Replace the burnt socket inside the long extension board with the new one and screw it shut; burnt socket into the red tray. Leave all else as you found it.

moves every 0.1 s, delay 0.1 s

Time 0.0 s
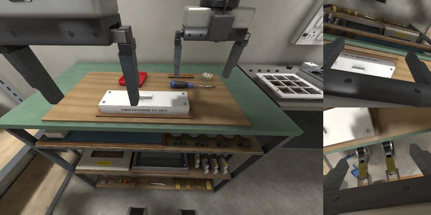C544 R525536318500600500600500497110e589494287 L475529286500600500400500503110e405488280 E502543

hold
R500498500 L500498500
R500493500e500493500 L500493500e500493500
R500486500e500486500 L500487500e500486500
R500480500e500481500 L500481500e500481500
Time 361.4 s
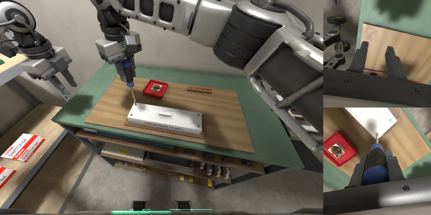C551 R472563337500600500449500414029e536519306 L417573333500600500520500598032e381516271 E500550

R500500500500444500500
R501500500500444500500
R501500500500444500500
R500500500500444500500
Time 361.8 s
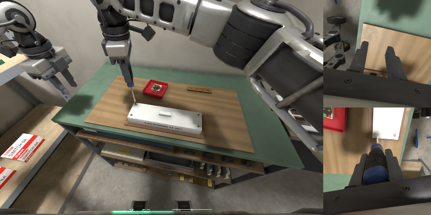C551 R472563337500600500529500404029e537519306 L417573333500600500520500598032e381516271 E500550

R500500500500444500500
R500499500500444500500
R500499500500445500500
R500500500500445499500
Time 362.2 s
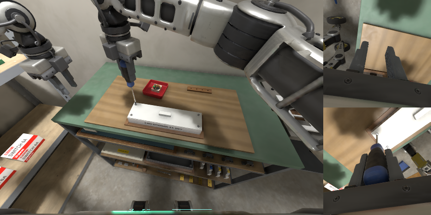C551 R472563337500600500590500457029e537519306 L417573333500600500520500598032e381516271 E500550

R500500500500444499500
R500500501500444500500
R500500501499446500500
R500503500500459500500
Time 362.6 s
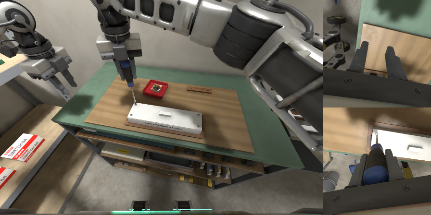C551 R472563337500600500593500537029e536519306 L417573333500600500520500598032e381516271 E500550

R499505499500478500500
R500505500500510500500
R500504500500539500500
R501504500500554500500
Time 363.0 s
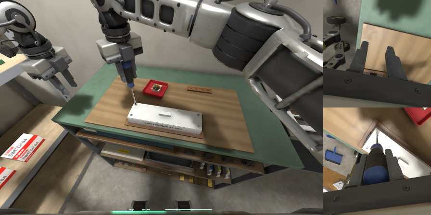C551 R472564337500600500588500548029e537520306 L417573333500600500520500598032e381516271 E500550

R501503500500557500500e500503501
R500503500500557500500
R500503500500557500500
R500503500500557500500
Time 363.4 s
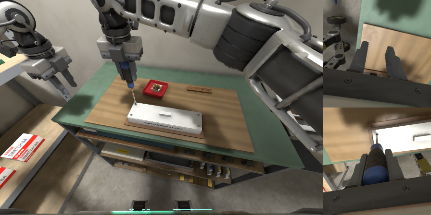C551 R472564337500600500595500468029e537520306 L417573333500600500520500598032e381516271 E500550

R500503500500557500500
R500503500500557500500
R500503500500557500500
R500503500500557500500
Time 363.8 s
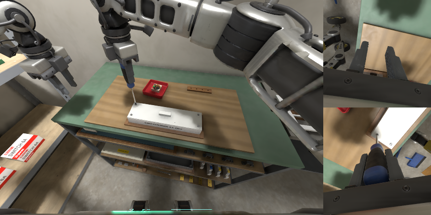C551 R472564337500600501540501409029e537520306 L417573333500600500520500598032e381516271 E500550

R500503500500557500500
R500503500499557500500
R499503501499557500500e497505500
R499503500500557500500
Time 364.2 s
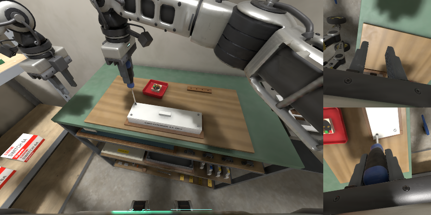C551 R472564337500600500460500408029e537520306 L417573333500600500520500598032e381516271 E500550

R499503500500557500500
R500503500500557500500
R500503501500557500500
R500503501500557500500
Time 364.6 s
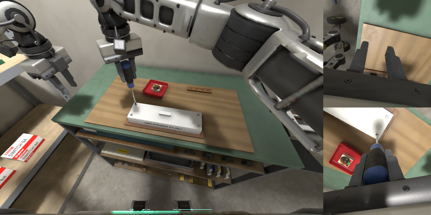C551 R472564337500600500405500468029e536520306 L417573333500600500520500598032e381516271 E500550

R500503501500557500500
R500503500500557500500
R500503500500557500500
R500503501500557500500
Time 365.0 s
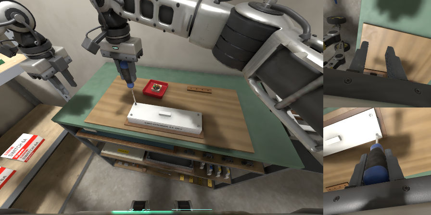C551 R472564337500600500413500548029e536520306 L417573333500600500520500598032e381516271 E500550

R500503501500553500500
R500503501500534500500
R500503500500513500500
hold
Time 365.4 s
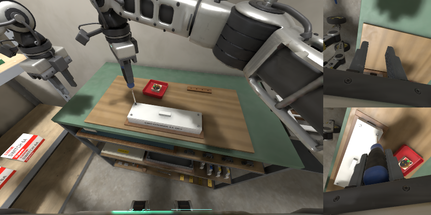C551 R472564337500600500455500589029e536520306 L417573333500600500520500598032e381516271 E500550

hold
R500499501500509500500
R500497501500512500500
R500496500500489500500
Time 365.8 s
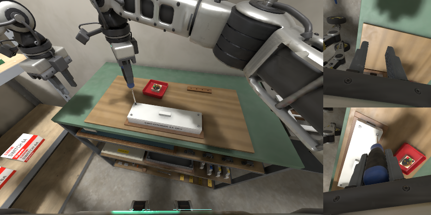C551 R472564337500600500463500593029e536519306 L417573333500600500520500598032e381516271 E500550

R500497499500461500500
R500498499500447500500
R500499500500444500500
R500500500500444500500
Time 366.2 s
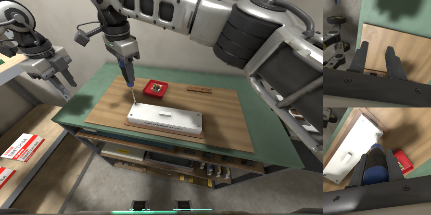C551 R472563337500600500419500558029e536519306 L417573333500600500520500598032e381516271 E500550

R500500500500444500500
R500500500500444500500
R500500500500444500500
R500500499500445500500
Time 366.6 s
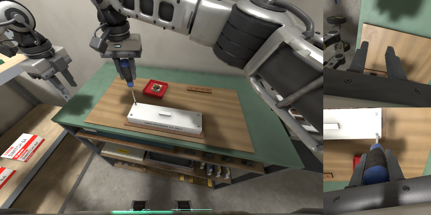C551 R472563337500600500402500479029e536519306 L417573333500600500520500598032e381516271 E500550

R500500499500445500500
R500500500500444500500
R500500500500444500500
R500500500500444500500
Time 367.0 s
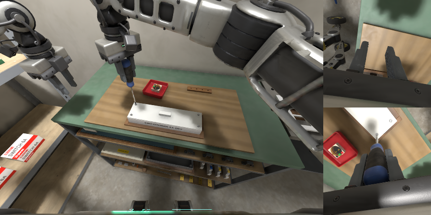C551 R472563337500600500449500414029e536519306 L417573333500600500520500598032e381516271 E500550

R501499500500444500500
R501499500500444500500
R500500500500444500500
R500500500500444500500
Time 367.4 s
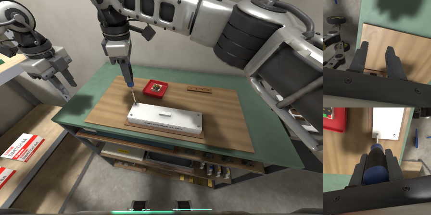C551 R472563337500600500529500404029e537519306 L417573333500600500520500598032e381516271 E500550

R500500500499444500500
R500500501499444500500
R500500500500445500500
R500499500501445500500
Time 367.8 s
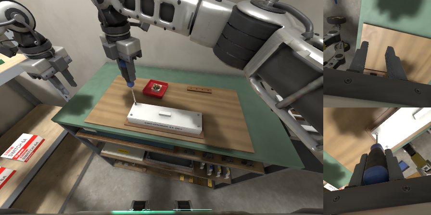C551 R472563337500600500590500457029e537519306 L417573333500600500520500598032e381516271 E500550

R500499500500444500500
R500500501500444500500
R500501500500446500500
R500503500500459500500
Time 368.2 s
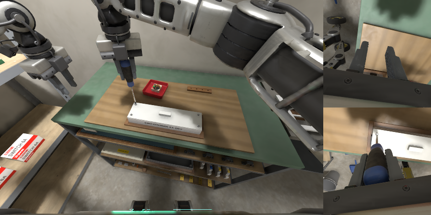C551 R472563337500600500593500537029e537520306 L417573333500600500520500598032e381516271 E500550

R500505500500478500500
R500505500500510500500
R500504500500539500500
R500504500500554500500e499505501
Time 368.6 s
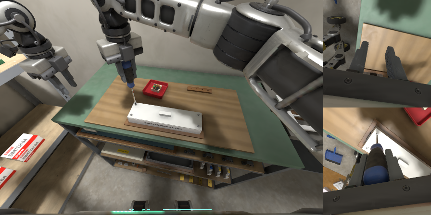C551 R472564337500600500588500548029e537520306 L417573333500600500520500598032e381516271 E500550

R500503500500557500500
R500503500500557500500
R500503500500557500500
R500503500500557500500
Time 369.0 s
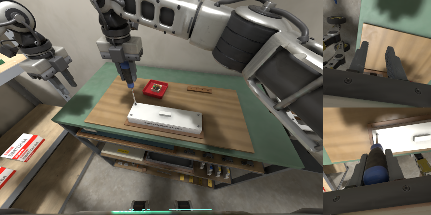C551 R472564337500600501595500468029e537521306 L417573333500600500520500598032e381516271 E500550

R500503500500557500500
R500503500500557500500
R500503500500557500500
R500503500500557500500
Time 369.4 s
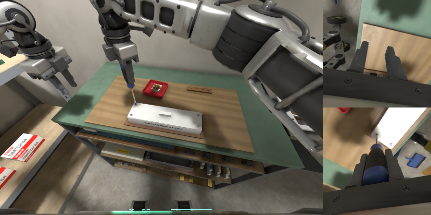C551 R472564337500600501541501409029e537521306 L417573333500600500520500598032e381516271 E500550

R500503500500557500500
R500503500499557500500
R500503500499557500500
R499503500500557500500
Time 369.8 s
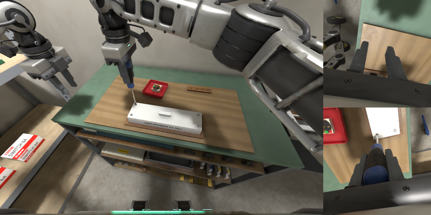C551 R472564337500600500460500408029e537520306 L417573333500600500520500598032e381516271 E500550

R499503500500557500500
R499503500500557500500
R500503500500557500500
R500503500500557500500e501503500
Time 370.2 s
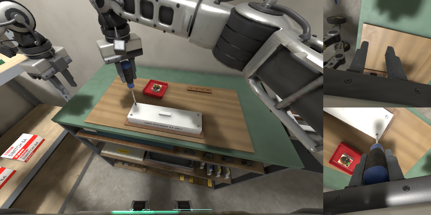C551 R472564337500600500405500468029e536520306 L417573333500600500520500598032e381516271 E500550

R500503501500557500500
R500503501500557500500
R500503501500557500500
R500503501500557500500
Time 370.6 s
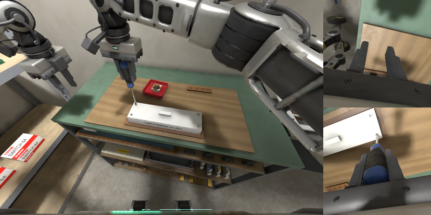C551 R472564337500600500412500548029e536520306 L417573333500600500520500598032e381516271 E500550

R500503501500553500500
R500503500500534500500
hold
R500503500500503500500
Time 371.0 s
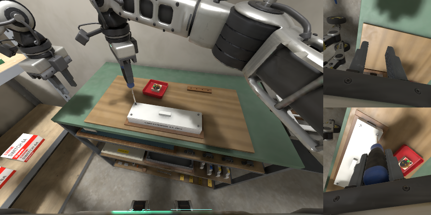C551 R472564337500600500455500589029e536520306 L417573333500600500520500598032e381516271 E500550

hold
hold
R500499501500509500500
R500496501500512500500
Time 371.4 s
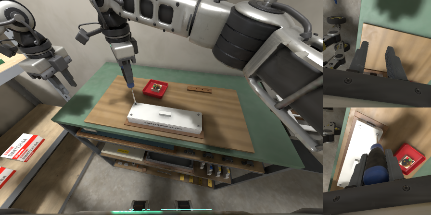C551 R472564337500600500457500590029e536519306 L417573333500600500520500598032e381516271 E500550

R500496500500489500500
R500497499500460500500
R500499500500447500500
R500499500500445500500
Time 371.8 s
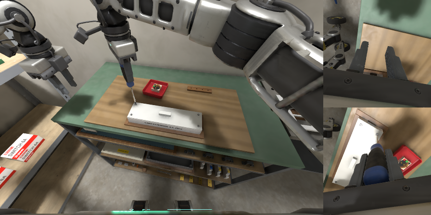C551 R472563337500600500432500574029e536519306 L417573333500600500520500598032e381516271 E500550

R500500500500444500500
R500500500500444500500
R500500500500444500500
R500500499500444500500
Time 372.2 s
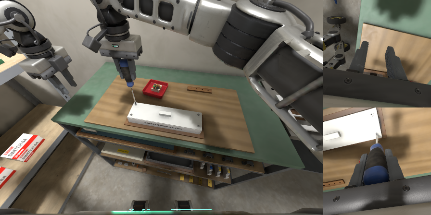C551 R472563337500600500400500500029e536519306 L417573333500600500520500598032e381516271 E500550

R500500499500444500500
R500500500500444500500
R501500500500444500500
R501500500499445500500
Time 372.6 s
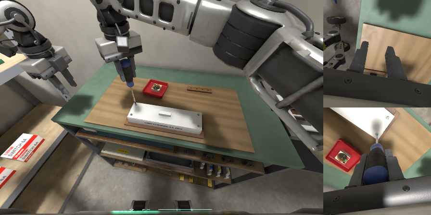C551 R472563337500600500433500426029e537519306 L417573333500600500520500598032e381516271 E500550

R500499500499445500500
R500499500500444500500
R500500500501444500500
R500500500500444500500
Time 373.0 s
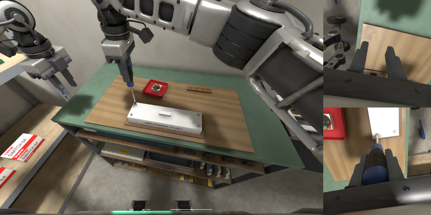C551 R472563337500600500509500400029e537519306 L417573333500600500520500598032e381516271 E500550

R500500500500444500500
R500500500500444500500
R501500500500444500500
R501500500499444500500
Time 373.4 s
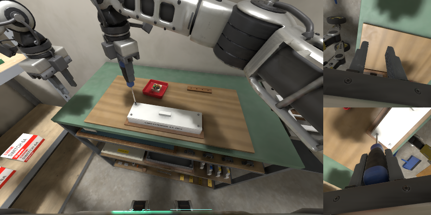C551 R472563337500600500580500440029e537519306 L417573333500600500520500598032e381516271 E500550

R500499500500444500500
R499499500500444500500
R500499500500444500500
R500500500500447500500
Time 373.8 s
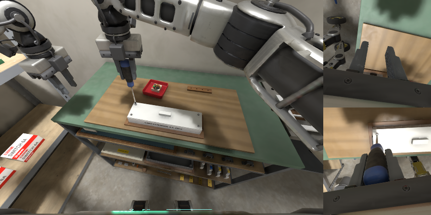C551 R472563337500600500598500518029e537519306 L417573333500600500520500598032e381516271 E500550

R500503501500459500500
R500506501500478500500
R500505500500510500500
R500503499500540499500e499505500
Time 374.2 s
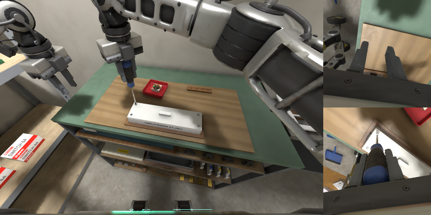C551 R472564337500600500580500560029e537520306 L417573333500600500520500598032e381516271 E500550

R500504500500554499500
R500503500500556500500
R501503500500557500500
R500503500500557500500
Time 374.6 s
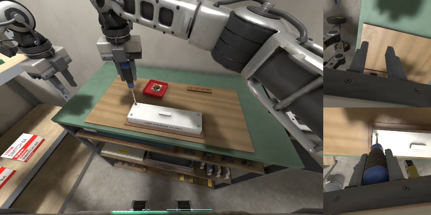C551 R472564337500600500599500489029e536521306 L417573333500600500520500598032e381516271 E500550

R500503500500557500500
R500503500500557500500
R500503500500557500500
R500503500500557500500
